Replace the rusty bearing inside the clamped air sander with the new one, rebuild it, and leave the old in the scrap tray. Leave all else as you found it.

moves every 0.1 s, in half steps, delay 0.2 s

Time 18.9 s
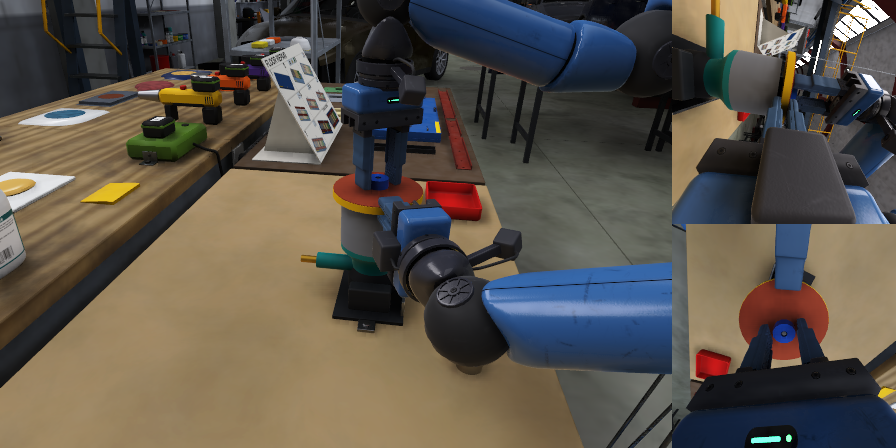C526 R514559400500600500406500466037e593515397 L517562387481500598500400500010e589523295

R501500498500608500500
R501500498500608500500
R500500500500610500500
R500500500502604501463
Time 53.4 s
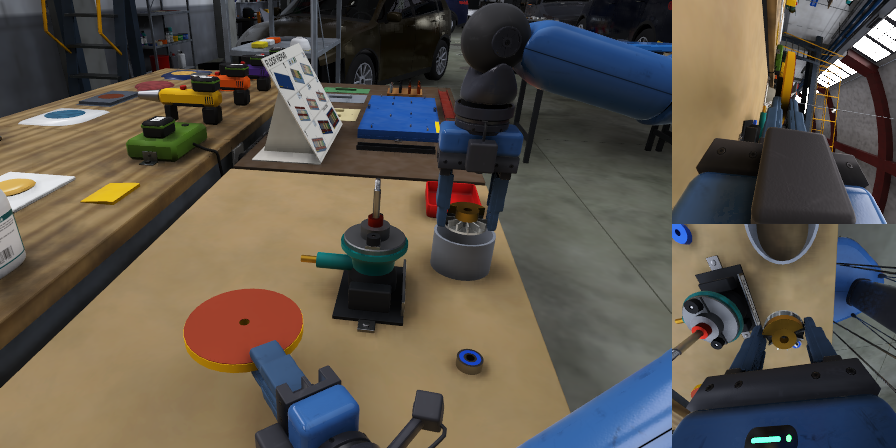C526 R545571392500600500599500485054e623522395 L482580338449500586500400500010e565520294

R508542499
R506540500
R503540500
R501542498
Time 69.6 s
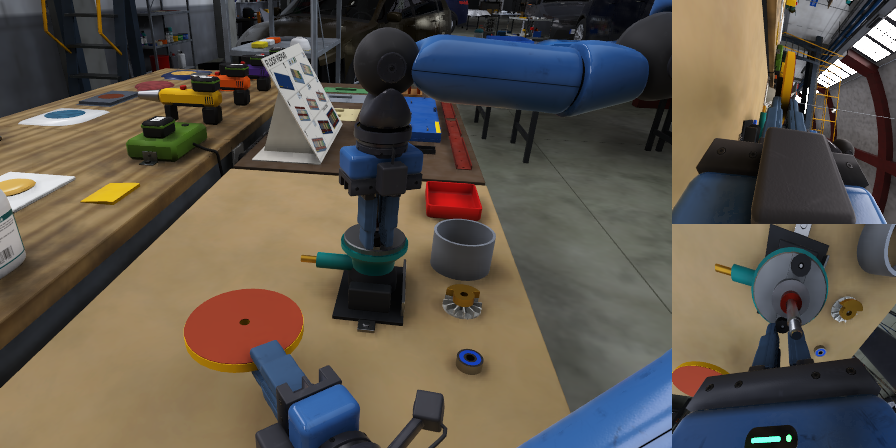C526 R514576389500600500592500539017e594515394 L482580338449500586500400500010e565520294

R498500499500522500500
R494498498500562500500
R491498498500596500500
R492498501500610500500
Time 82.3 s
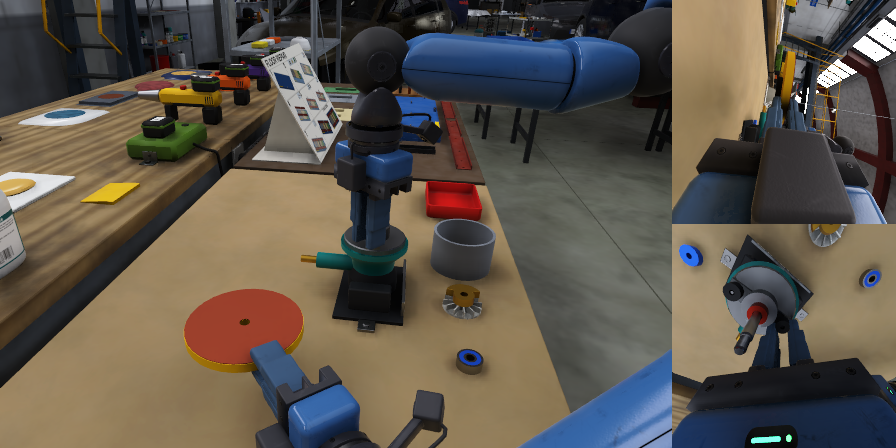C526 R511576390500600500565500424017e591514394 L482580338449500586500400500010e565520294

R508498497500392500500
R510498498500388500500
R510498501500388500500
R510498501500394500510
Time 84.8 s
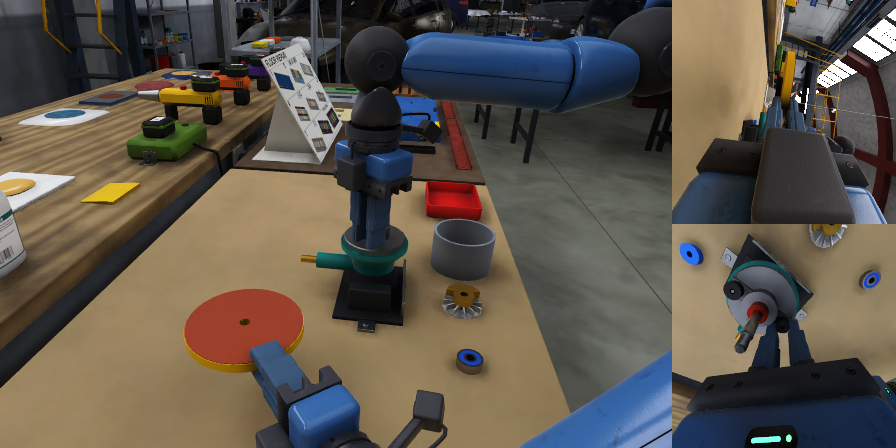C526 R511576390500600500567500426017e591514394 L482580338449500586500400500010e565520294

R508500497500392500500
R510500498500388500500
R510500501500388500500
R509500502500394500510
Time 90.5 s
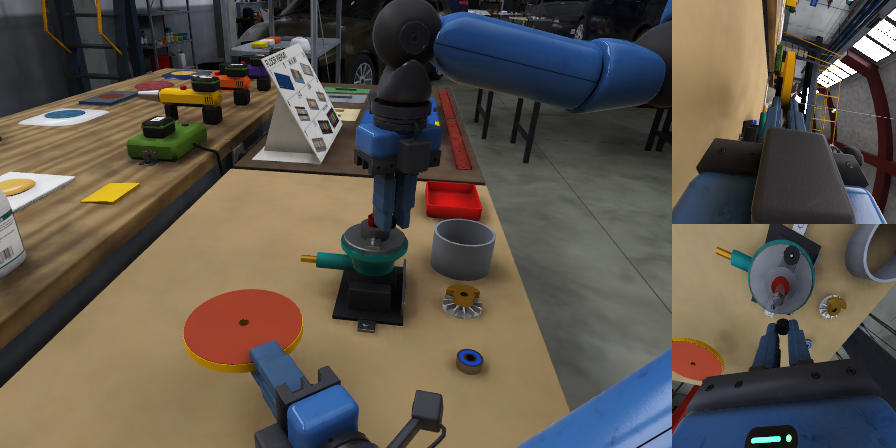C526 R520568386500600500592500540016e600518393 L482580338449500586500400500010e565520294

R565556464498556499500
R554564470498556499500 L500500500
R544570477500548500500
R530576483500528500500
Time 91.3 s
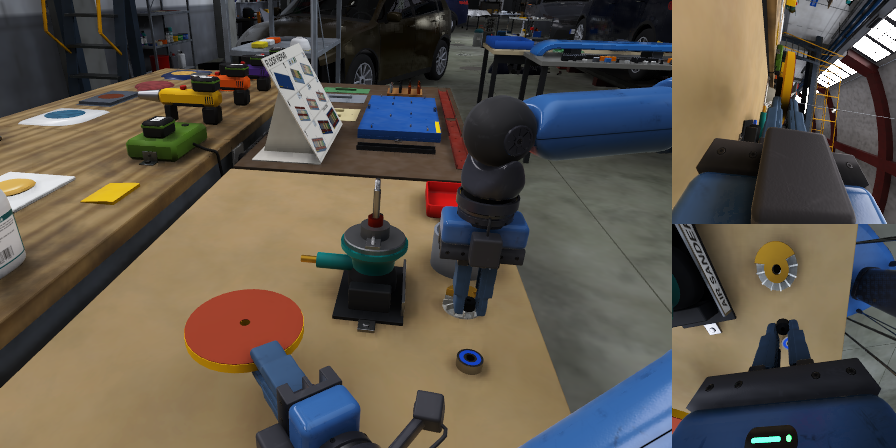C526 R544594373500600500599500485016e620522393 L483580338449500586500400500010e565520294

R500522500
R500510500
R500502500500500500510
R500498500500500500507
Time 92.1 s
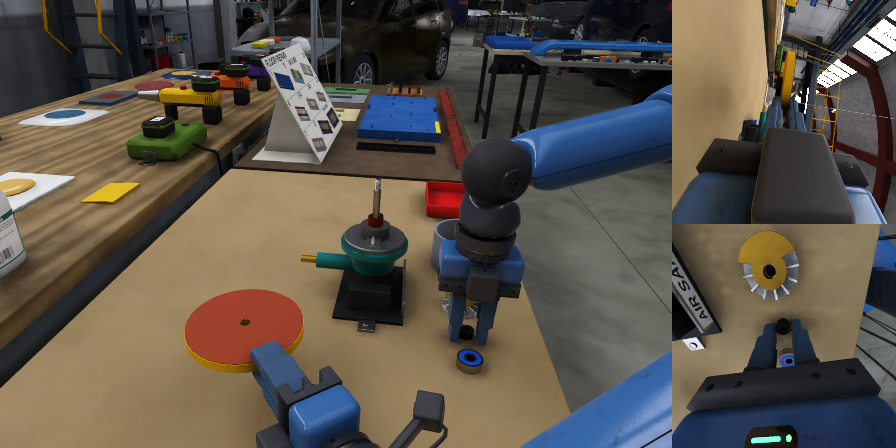C526 R544603373500600500599500485026e618522393 L482580338449500586500400500010e565520294

hold
hold
R500482500
R500462500
R499438504
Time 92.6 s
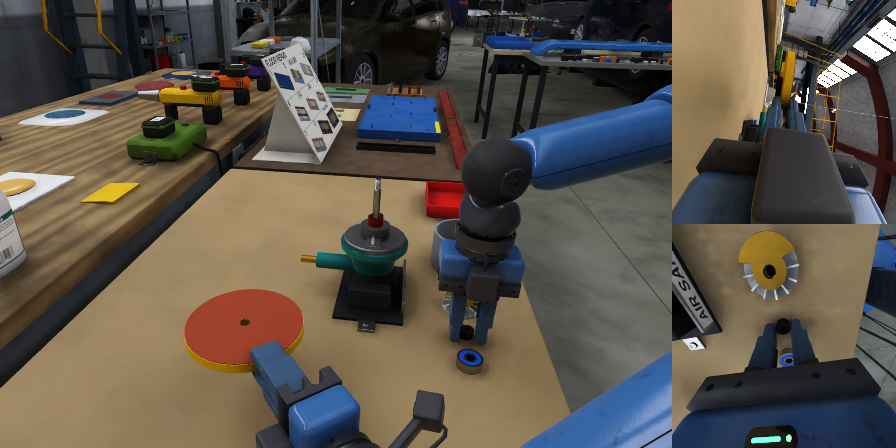C526 R544602373500600500599500485023e618522393 L482580338449500586500400500010e565520294

R497420513500502500500
R488418532500514500500
R480426554500528500500
R473440572500536500500
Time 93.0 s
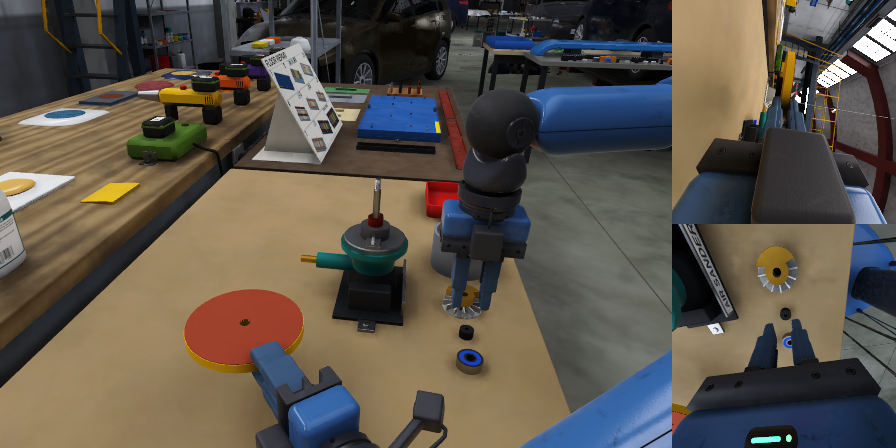C526 R543587375500600500599500483023e621522394 L483580338449500586500400500010e565520294

R467454582500540500500
R466460586501540498500
R466462586501540498500
R457466581500538500500
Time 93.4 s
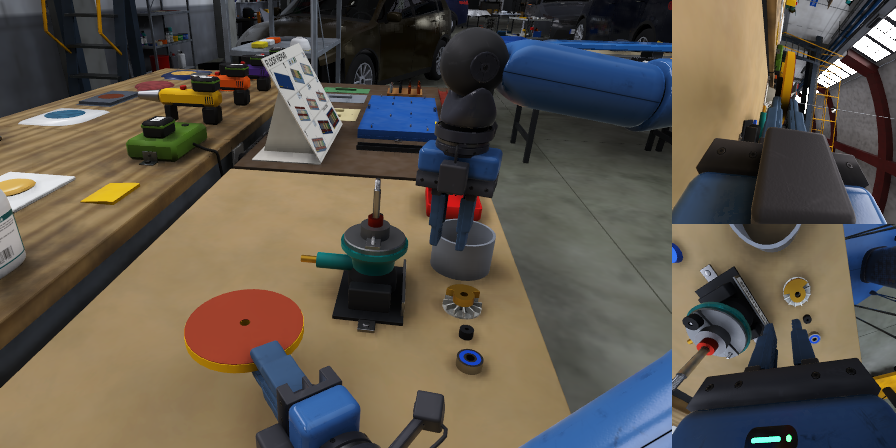C526 R537575392499600500590500456023e618522395 L482580338449500586500400500010e565520294

R445470571500534500500
R430486545503520500500
R423506519503506500500
R448526506
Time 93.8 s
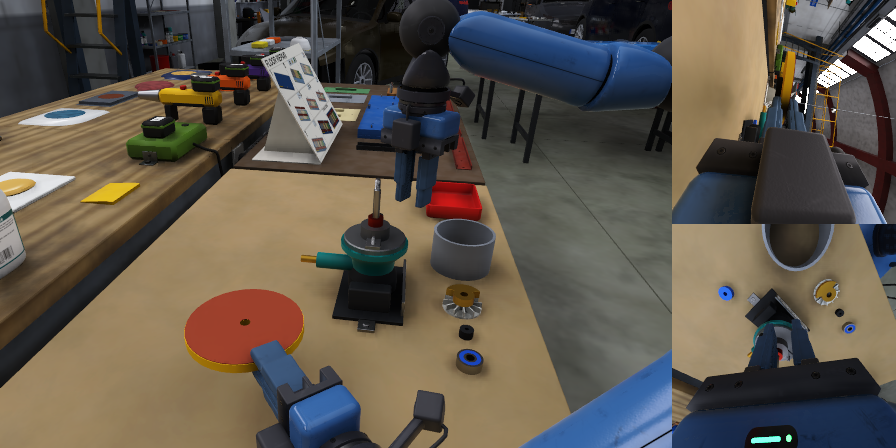C526 R526568408500600499575500434023e607520398 L483580338449500586500400500010e565520294

R479536500
R496532499
R501522498
R503512500
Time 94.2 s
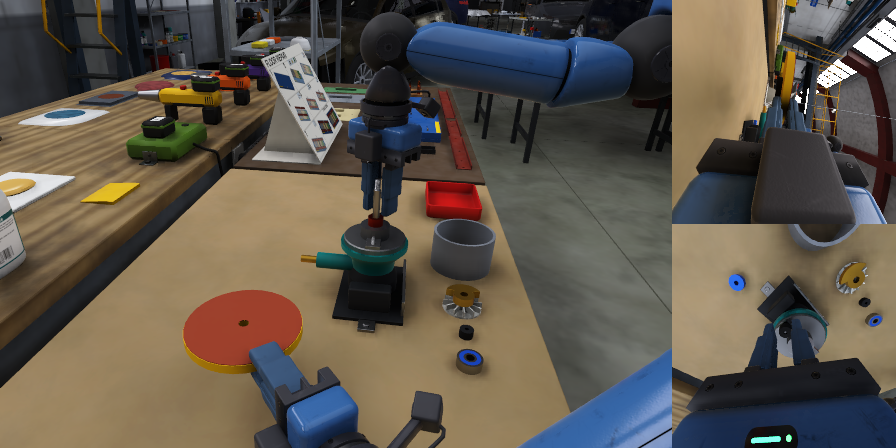C526 R516574410500600500574500433023e596516400 L482580338449500586500400500010e565520294

R503504500500500500477
R500502500
hold
hold
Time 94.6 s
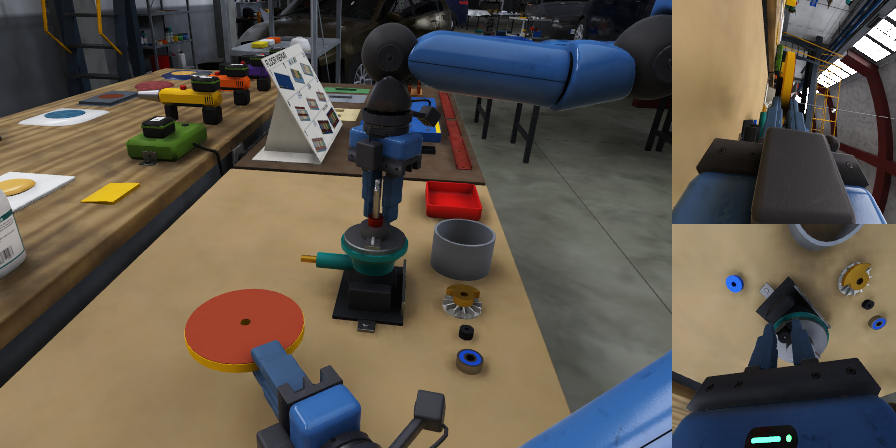C526 R517576410500600500575500433023e596516400 L483580338449500586500400500010e565520294

hold
hold
hold
hold
R500500500499492502500
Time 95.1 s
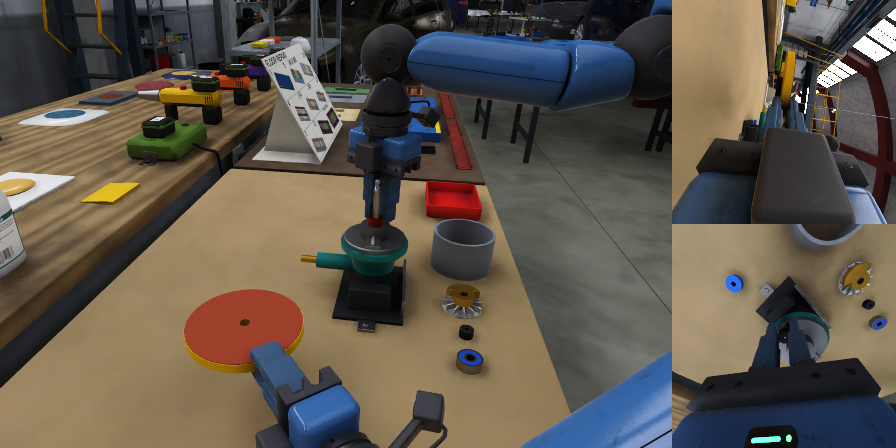C526 R517577410500600500575500433017e596516400 L482580338449500586500400500010e565520294

R499500502499478502500
R499498502500452500500
R496498502500426500500
R496498502500416500500
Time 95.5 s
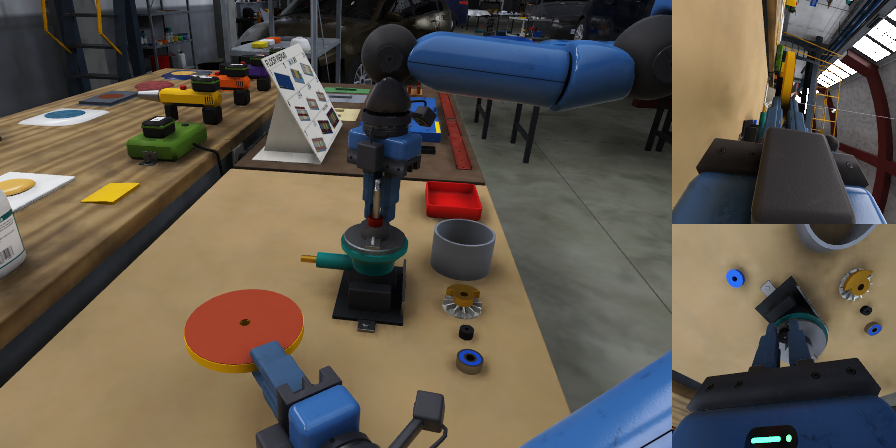C526 R517577410500600500583500444017e596516400 L483580338449500586500400500010e565520294

R494498500500414500500
R496498499502414501500
R496498499502420501510
R498498499500442500507
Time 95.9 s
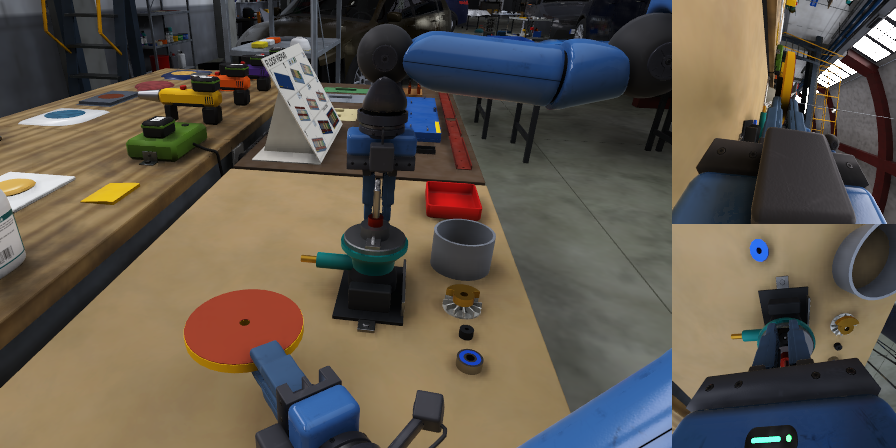C526 R515577410500600500600500504016e595516400 L482580338449500586500400500010e565520294

R498498499500470500500
R500498500500496500500
R502500501500520500500
R504500501500556500500
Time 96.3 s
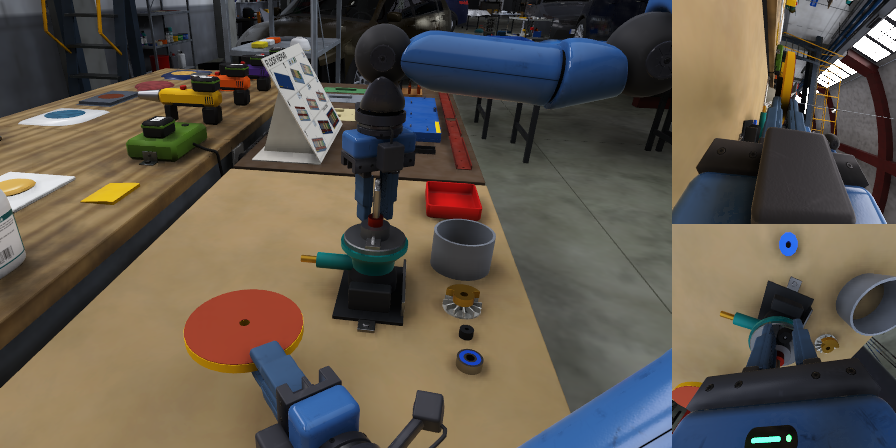C526 R515577410500600500592500539024e594516400 L482580338449500586500400500010e565520294

R506500502500586500500
R509500502500598500500
R510500501500598500500
R508500499500598500500
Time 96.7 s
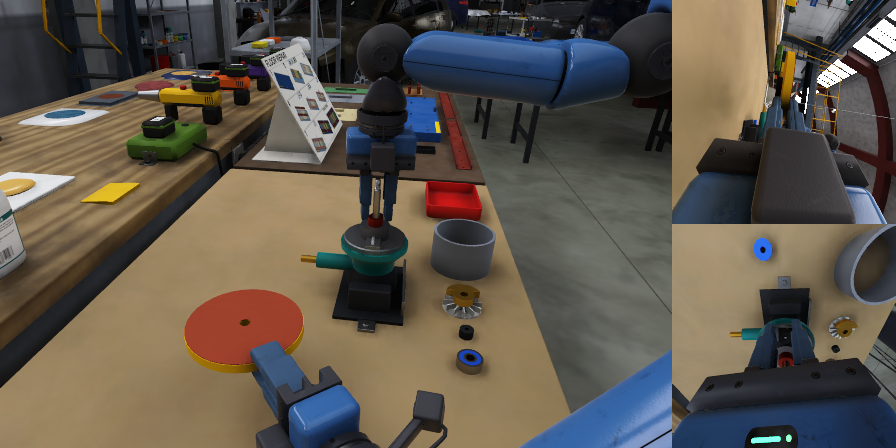C526 R516577410500600500600500492023e595516400 L482580338449500586500400500010e565520294

R507498498500594500489
R505498497500566500500
R503500497500534500500
R500500500500504500500
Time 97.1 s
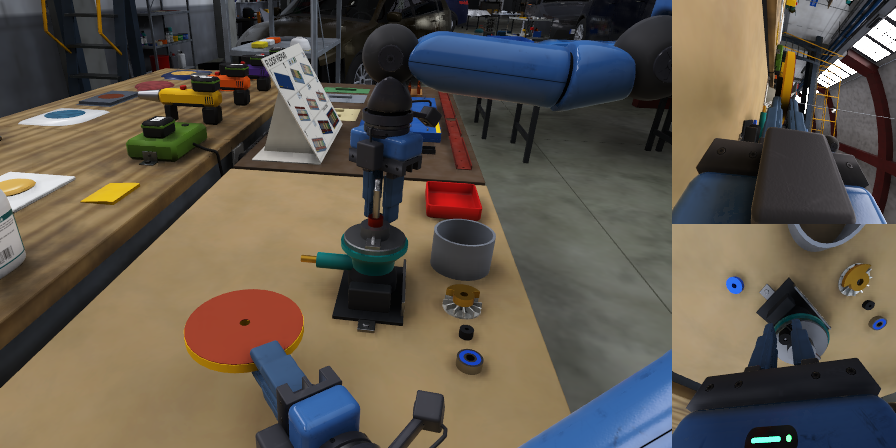C526 R517576410500600500570500429022e596516400 L482580338449500586500400500010e565520294

R499500502500476500500
R496500505500438500494
R493500505500404500500
R492500503500392500500
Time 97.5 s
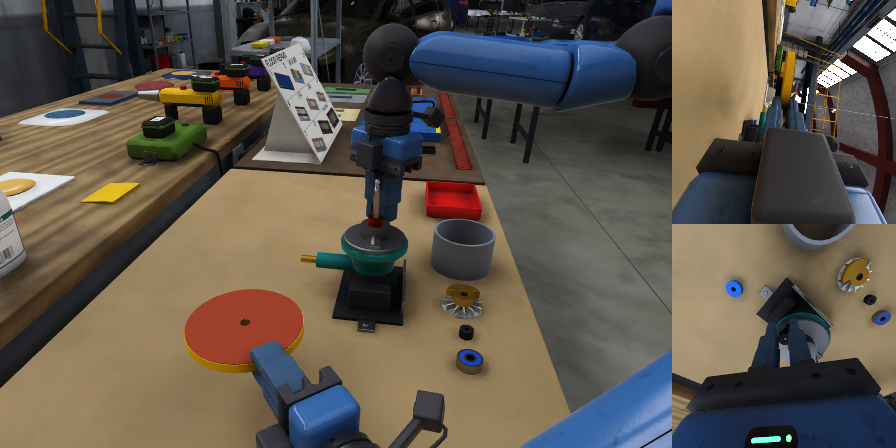C526 R517576410500600500574500433018e597517400 L483580338449500586500400500010e565520294

R492500501500390500500
R490500499500388500500
R491500498500394500510
R494500498500424500506
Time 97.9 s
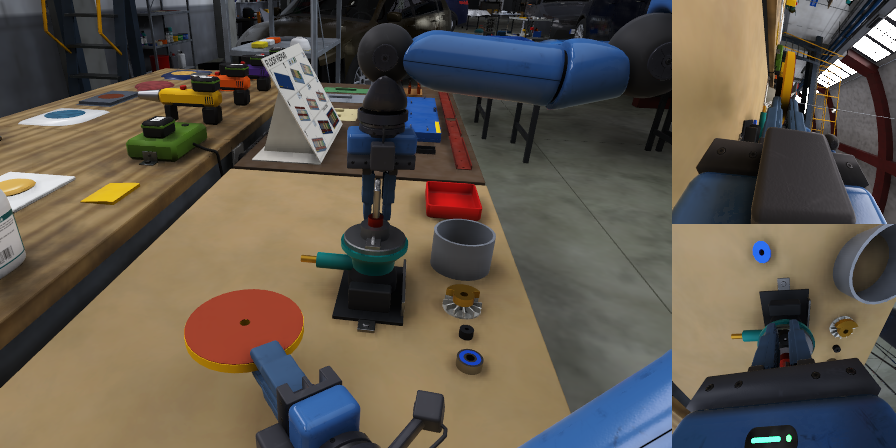C526 R515576411500600500600500509018e595516400 L482580338449500586500400500010e565520294

R497500497500460500500
R500500500500494500500
R503500503500522500500
R506500502500562500500
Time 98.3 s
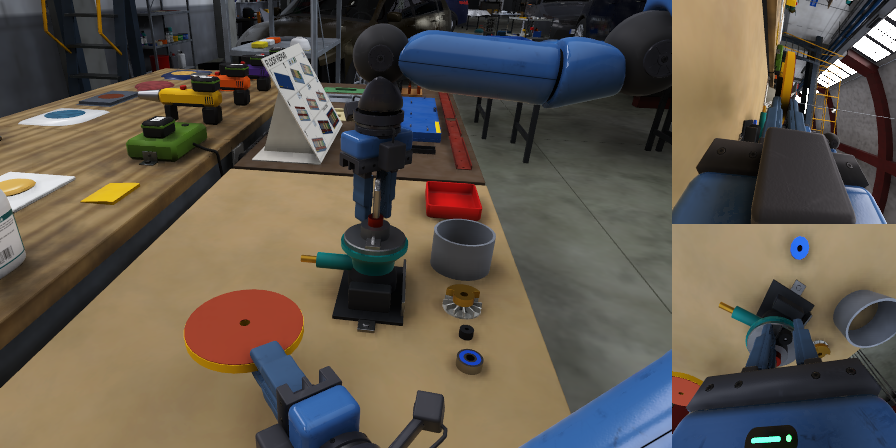C526 R514577410500600500584500554028e593515400 L482580338449500586500400500010e565520294

R509498502500596500500
R510498501500610500500
R510500498500612500500
R511500496500612500500
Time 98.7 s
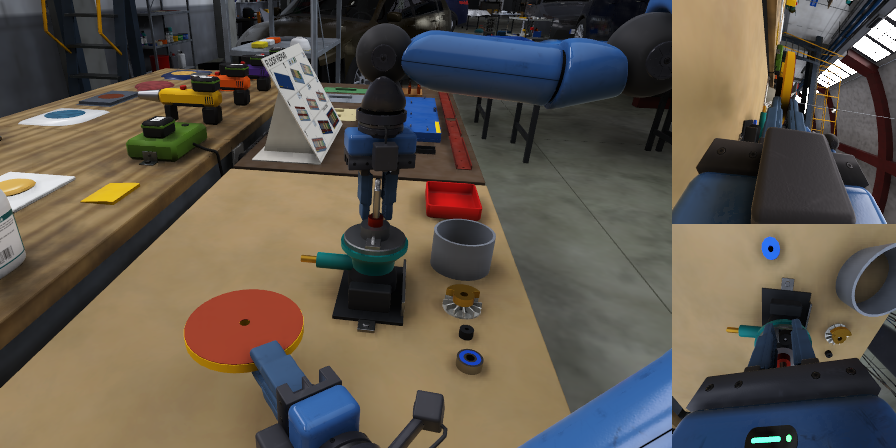C526 R515576411500600500600500503024e594516400 L482580338449500586500400500010e565520294

R508500497500606500488
R505500497500576500500
R503498497500540500500
R500498500500506500500
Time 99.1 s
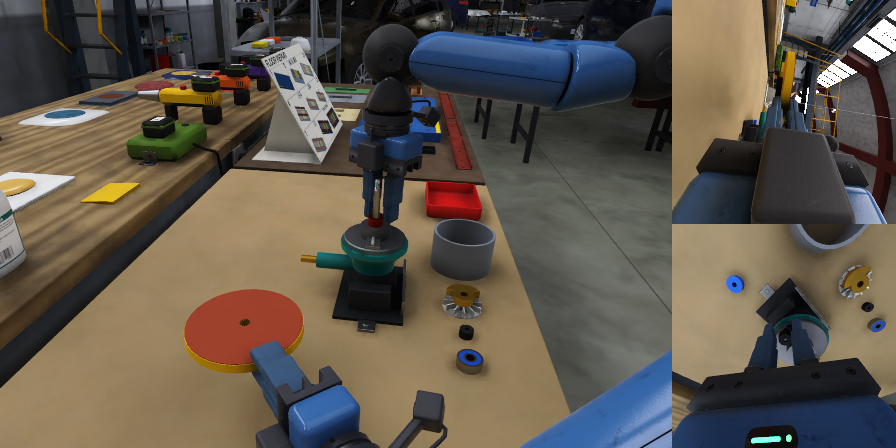C526 R517577410500600500571500430024e597516400 L482580338449500586500400500010e565520294

R499498502500476500500
R495498503500438500500
R493498505500404500500
R492498503500390500500
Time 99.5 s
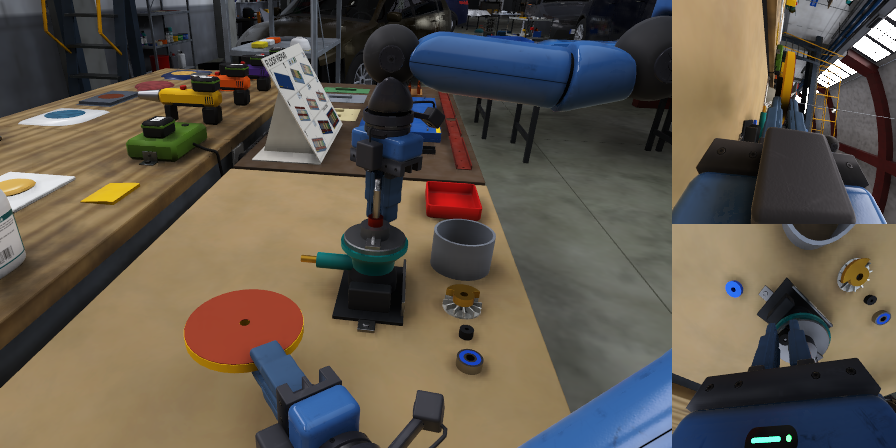C526 R517577410500600500574500433017e597517400 L482580338449500586500400500010e565520294

R492498501500388500500
R491498498500388500500
R493498496500396500510
R495498496499424502506
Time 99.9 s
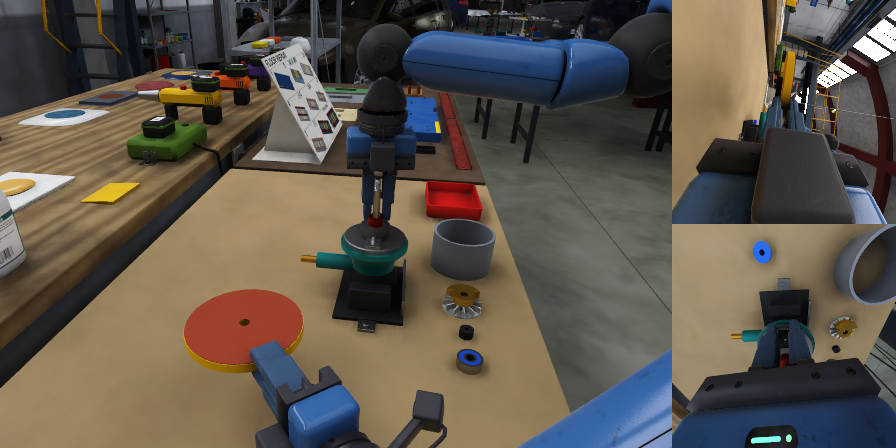C526 R515577411500600500600500510017e595516400 L482580338449500586500400500010e565520294

R497498497499460502500
R500498500500494500500
R504500501500524500500
R506500502500562500500
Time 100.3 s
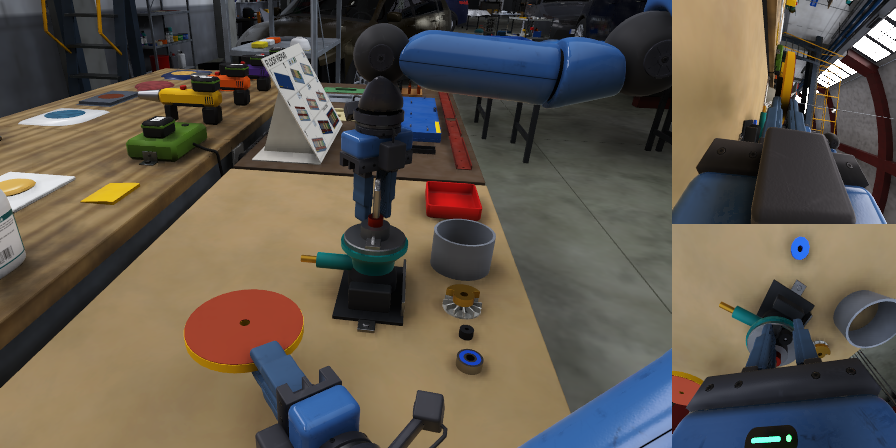C526 R514576410500600500584500554027e594515400 L482580338449500586500400500010e565520294

R507500504500596500500
R510500501500610500500
R511500499500612500500
R511498496500612500500
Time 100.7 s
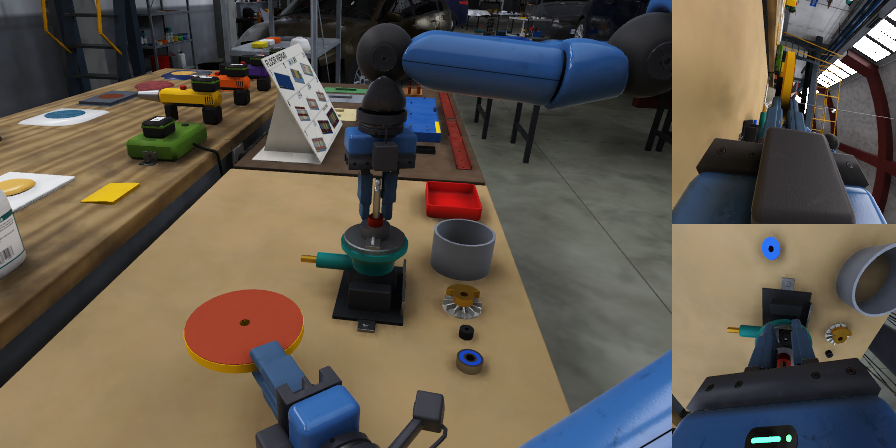C526 R515577411500600500600500502023e594516400 L482580338449500586500400500010e565520294

R510498495500604500488
R504500495500576500500
R501500498500542500500
R500500500500518500500
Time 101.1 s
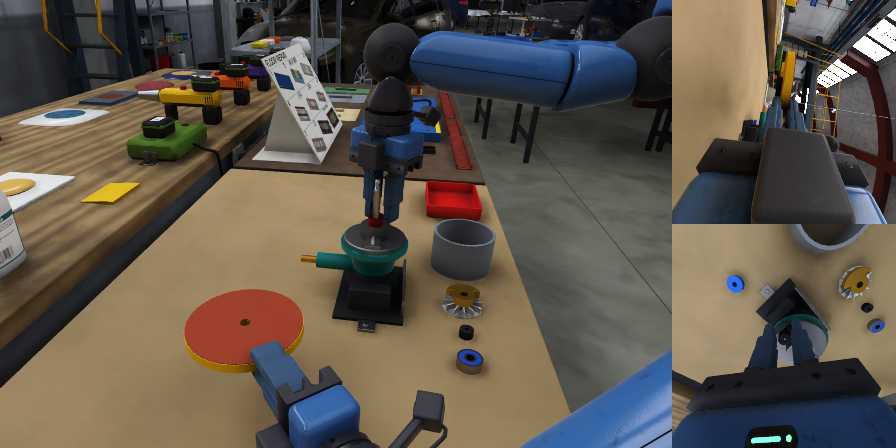C526 R517576410500600500571500430023e597517400 L482580338449500586500400500010e565520294

hold
R500500500
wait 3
R500500500500488500500
R499500502500470500500
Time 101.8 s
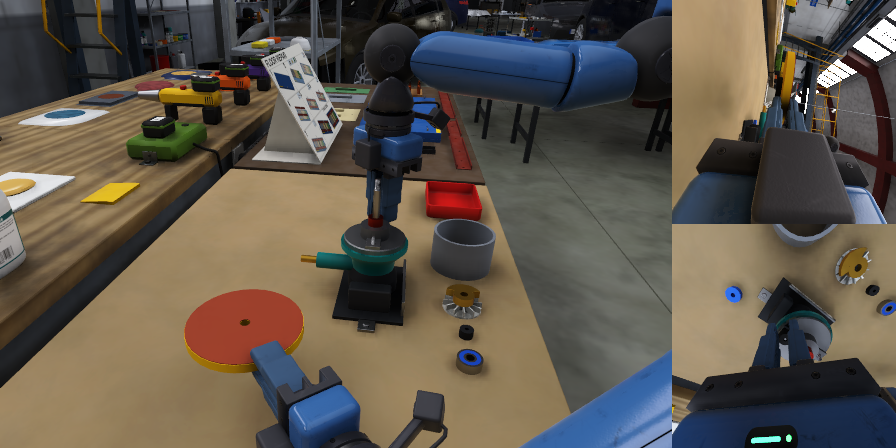C526 R518576410500600500562500421017e597517400 L483580338449500586500400500010e565520294

R496500505500436500500
R493500505500406500500
R492500503500392500500
R492500501500388500500
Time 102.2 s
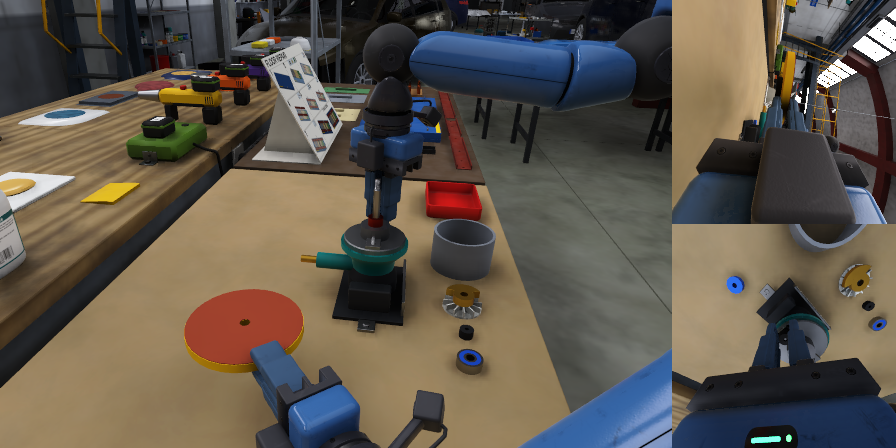C526 R517576410500600500580500440017e596516400 L482580338449500586500400500010e565520294

R490500499500388500500
R491500498500394500510
R494500498500424500507
R497500497500460500500
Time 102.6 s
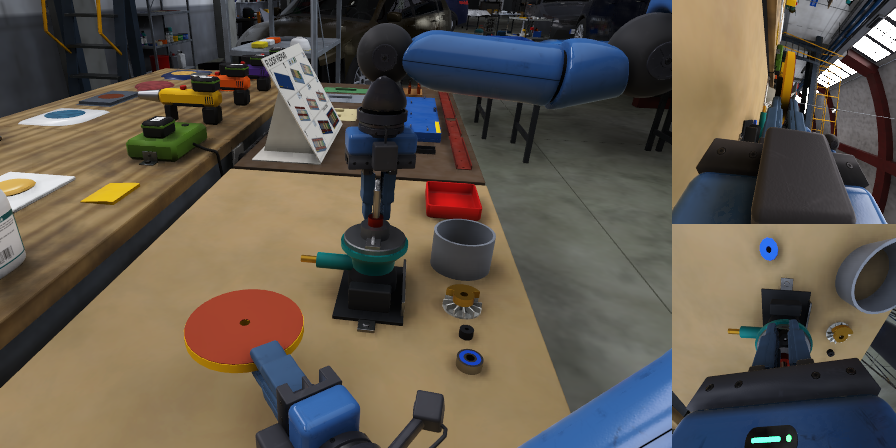C526 R515576411500600500598500521017e594516400 L482580338449500586500400500010e565520294

R500500500500494500500
R503498503500524500500
R506498502500564500500
R509500502500596500500
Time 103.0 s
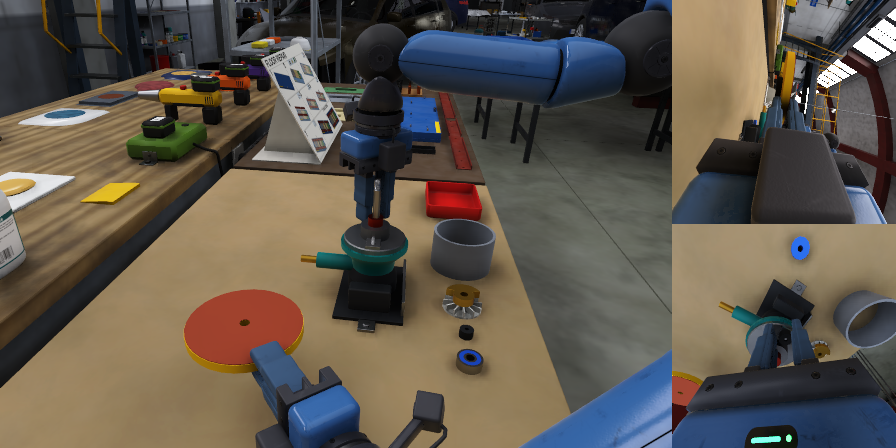C526 R514577410500600500585500553024e593515400 L482580338449500586500400500010e565520294

R510500501500608500500
R510498498500612500500
R511500496500612500500
R508500497500606500488
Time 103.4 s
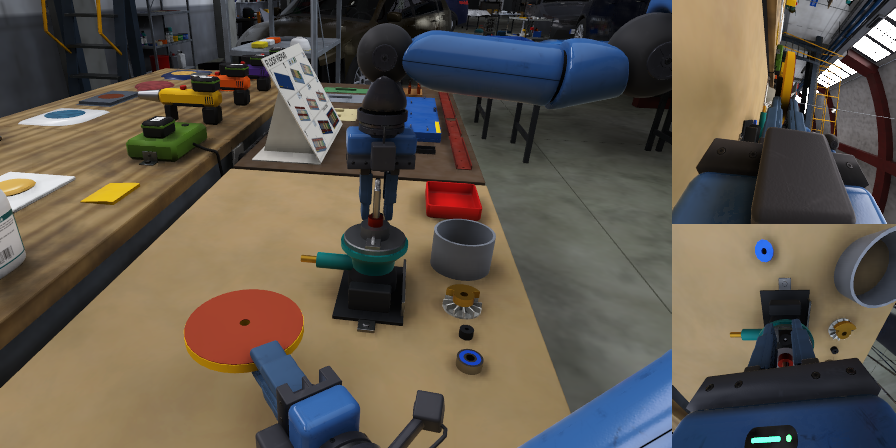C526 R516576411500600500600500492024e595516400 L482580338449500586500400500010e565520294

R505500497500576500500
R503498497500540500500
R501498498500506500500
R499500502500476500500
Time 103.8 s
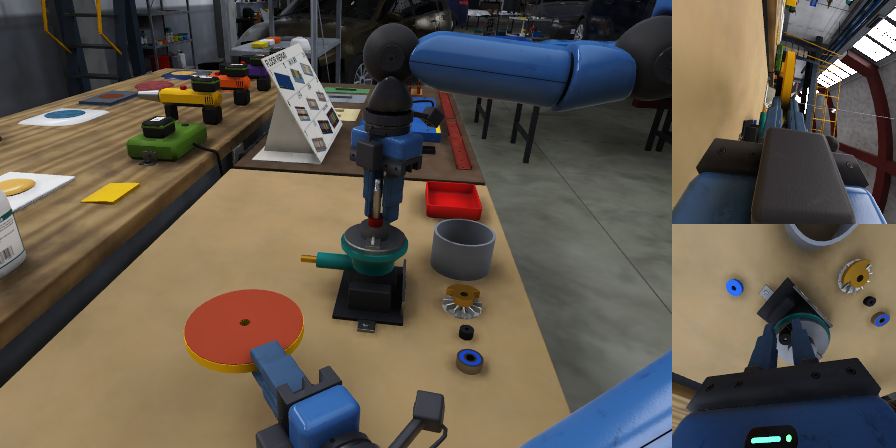C526 R517577410500600500568500427024e597517400 L482580338449500586500400500010e565520294

R495500503500438500500
R493500505500404500500
R492500503500390500500
R492500501500388500500
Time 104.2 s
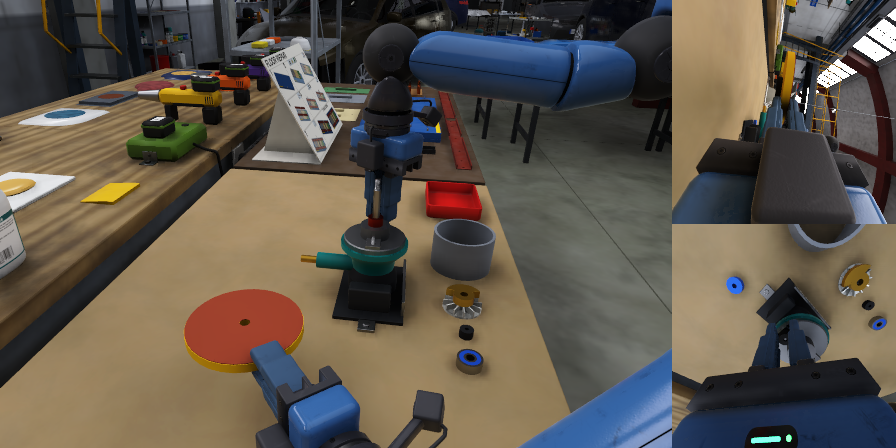C526 R517576410500600500580500440017e596516400 L483580338449500586500400500010e565520294

R491500498500388500500
R491500498500394500510
R494500498500426500507
R497500497500460500500
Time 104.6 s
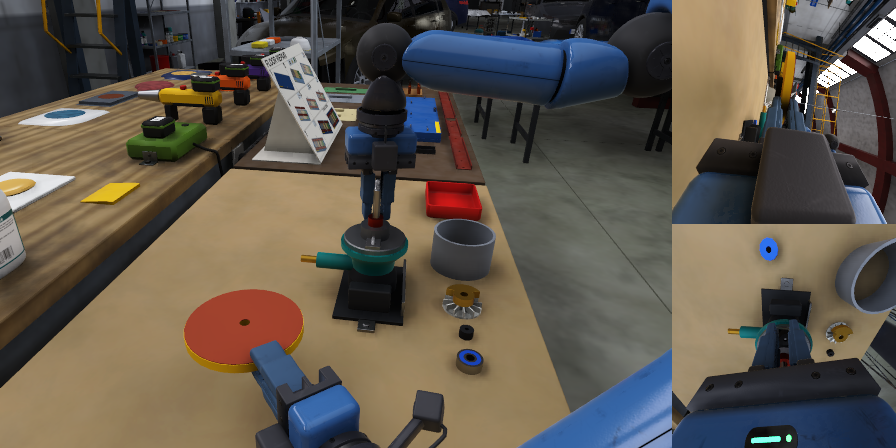C526 R515576411500600500598500521017e594516400 L482580338449500586500400500010e565520294

R500500500500494500500
R502498501500524500500
R506498502500562500500
R509500502500596500500
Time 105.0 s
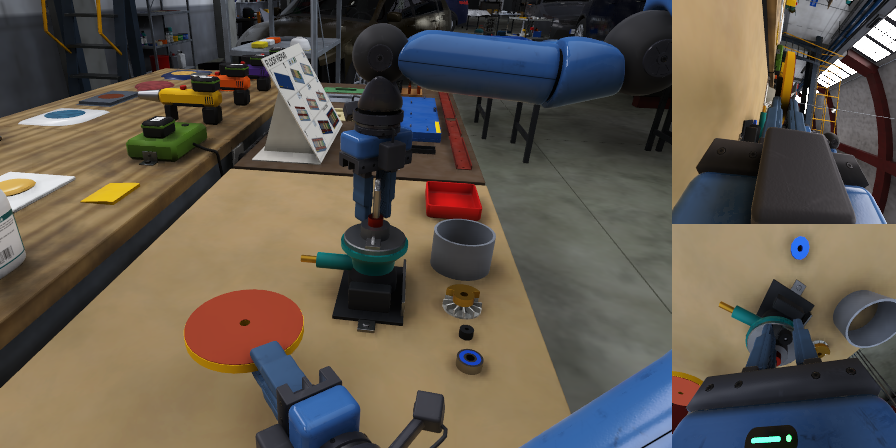C526 R514576410500600500585500553027e593515400 L482580338449500586500400500010e565520294

R510500501500610500500
R511498499500612500500
R511500496500612500500
R508500497500606500488
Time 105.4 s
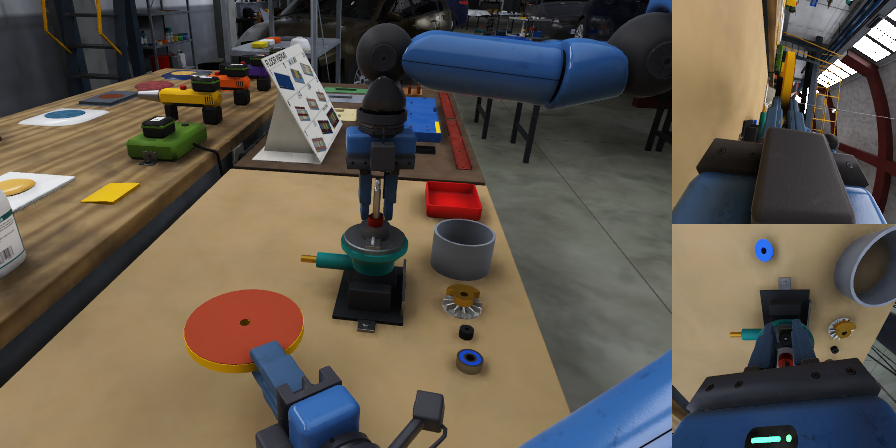C526 R516576411500600500600500492024e595516400 L482580338449500586500400500010e565520294

R505500497500574500500
R503500497500540500500
R500498500500506500500
R499498502500476500500
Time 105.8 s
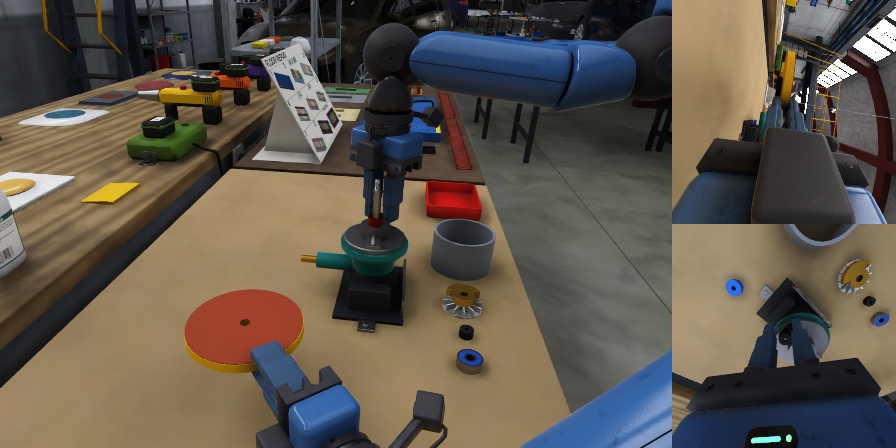C526 R517576410500600500568500427024e597517400 L482580338449500586500400500010e565520294

R496498502500438500500
R493498505500404500500
R492498503500390500494
R492498501500390500500
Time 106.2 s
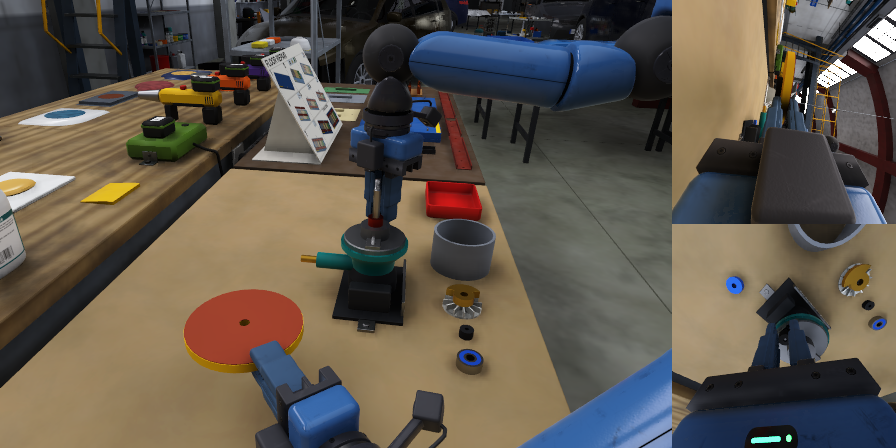C526 R517577410500600500580500440018e596516400 L482580338449500586500400500010e565520294

R490498499500388500500
R491498498500394500510
R494498498500424500506
R497498497500460500500
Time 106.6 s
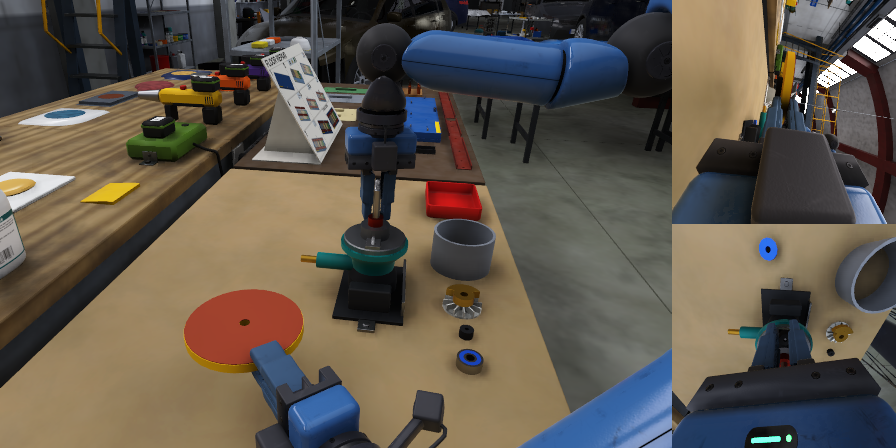C526 R515577411500600500598500520018e594516400 L482580338449500586500400500010e565520294

R501498498500494500500
R504500501500524500500
R506500502500562500500
R509500502500596500500
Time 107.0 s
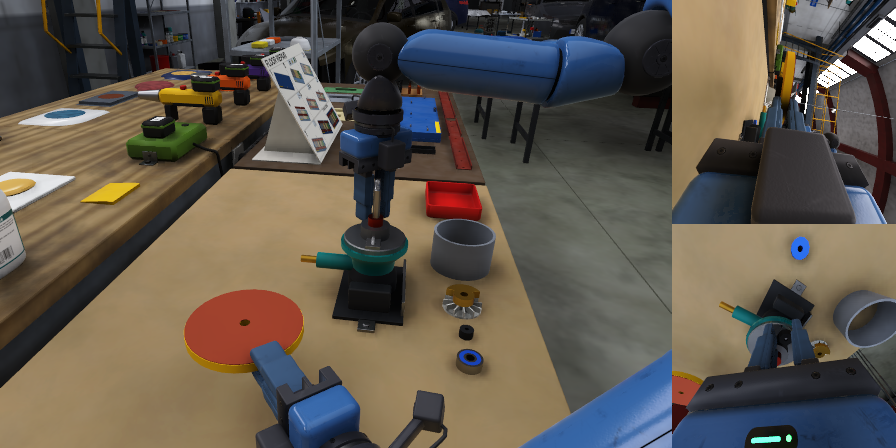C526 R514576410500600500585500553024e593515400 L482580338449500586500400500010e565520294

R510500501500610500500
R510500501500610500500
R510500498500612500500
R510500495500606500488
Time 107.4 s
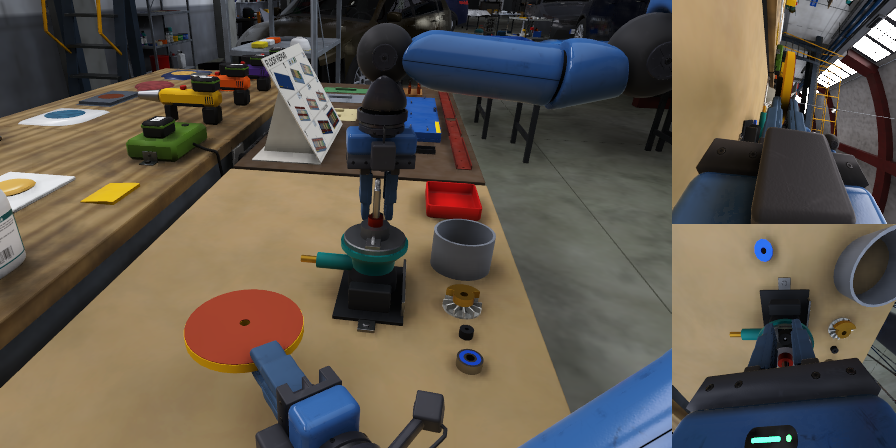C526 R516576411500600500600500492024e595516400 L482580338449500586500400500010e565520294

R507498495500576500500
R503498497500542500500
R500500500500518500500
R500500500
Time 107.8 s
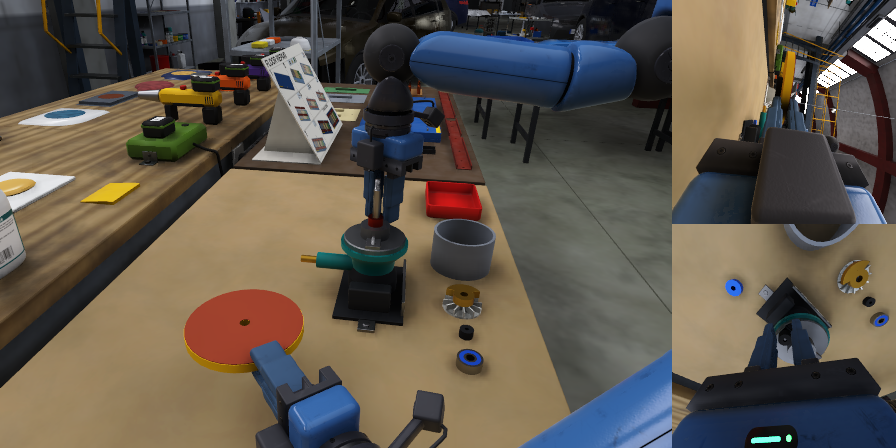C526 R518576410500600500568500427024e597517400 L482580338449500586500400500010e565520294

hold
hold
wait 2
R500500500500488500500
R499500502500470500500
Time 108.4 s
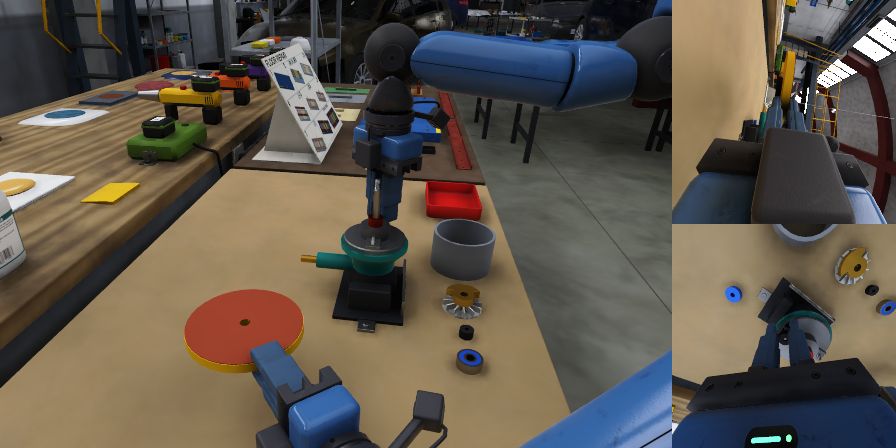C526 R518576410500600500562500421018e597517400 L482580338449500586500400500010e565520294

R495500503500436500500
R493500505500406500500
R492500503500392500500
R492500501500388500500
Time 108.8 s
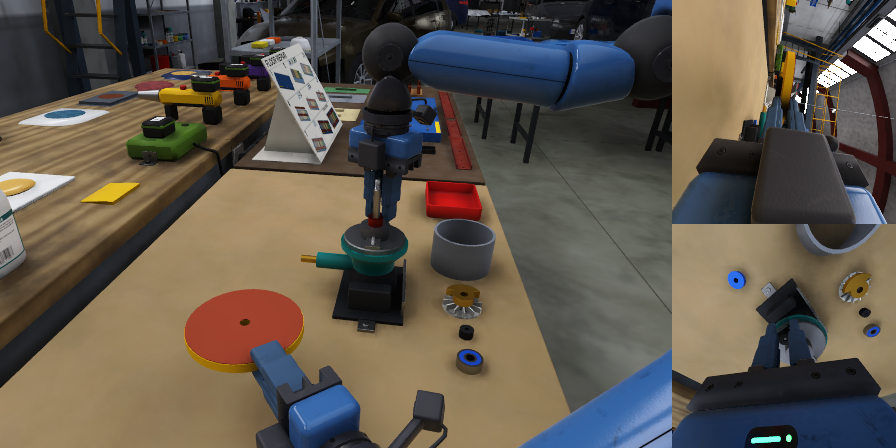C526 R517576411500600500586500448018e596516400 L483580338449500586500400500010e565520294

R491500498500388500500
R491500498500394500510
R494500498500424500506
R497500497500460500500
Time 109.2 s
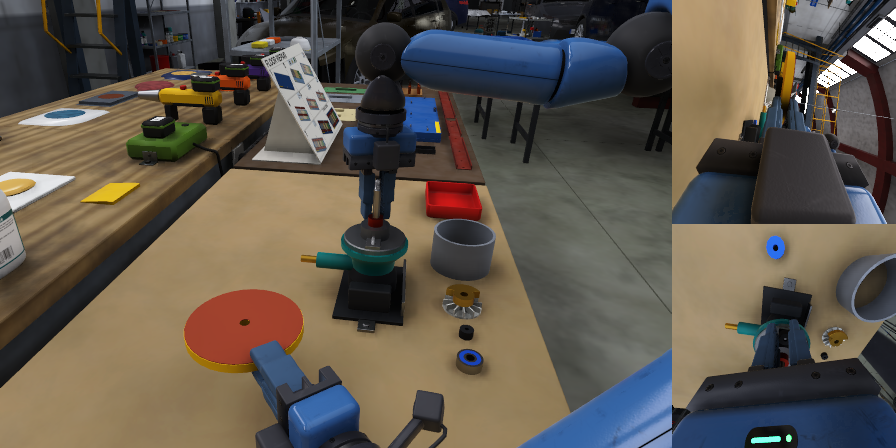C526 R515576411500600500595500530018e594516400 L482580338449500586500400500010e565520294

R500500500500494500500
R502498501500524500500
R506498502500562500500
R509500502500596500500
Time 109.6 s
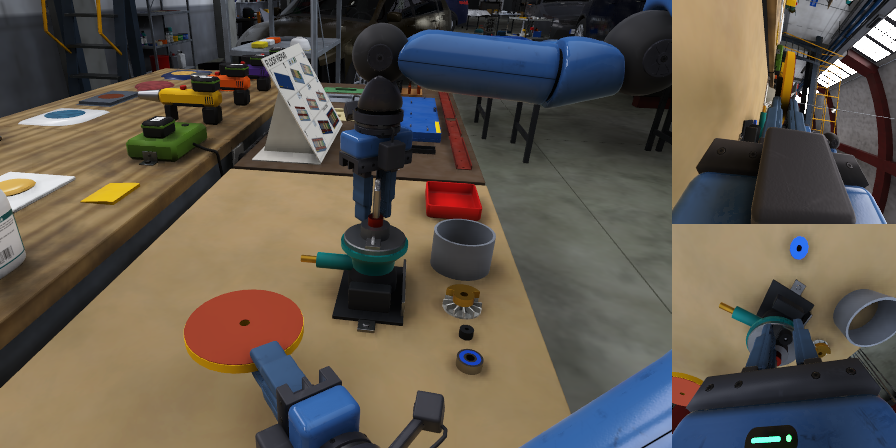C526 R514576411500600500586500551023e593515400 L482580338449500586500400500010e565520294

R510500501500610500500
R511498499500612500500
R510500498500612500500
R508500497500606500488
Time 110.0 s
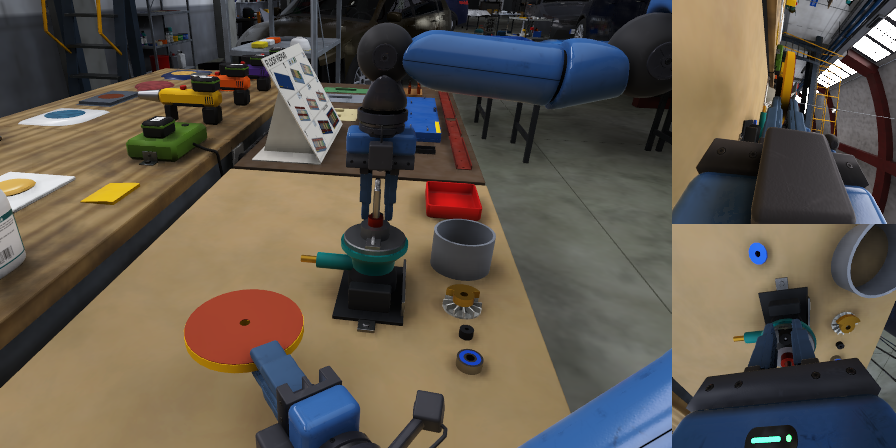C526 R516576411500600500598500481024e595516400 L482580338449500586500400500010e565520294

R507500495500576500500
R503500497500540500500
R500498500500506500500
R499498502500476500500
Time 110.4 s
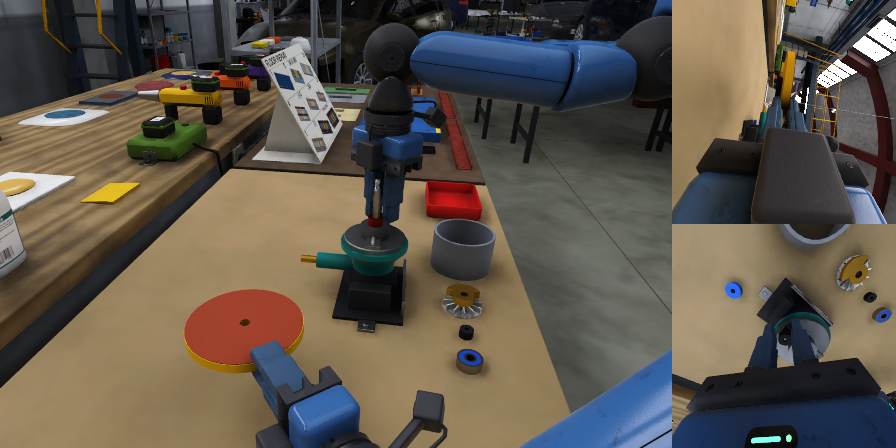C526 R518576410500600500565500424021e597517400 L482580338449500586500400500010e565520294

R495498503500438500500
R493498505500404500500
R492498503500390500500
R492498501500388500500
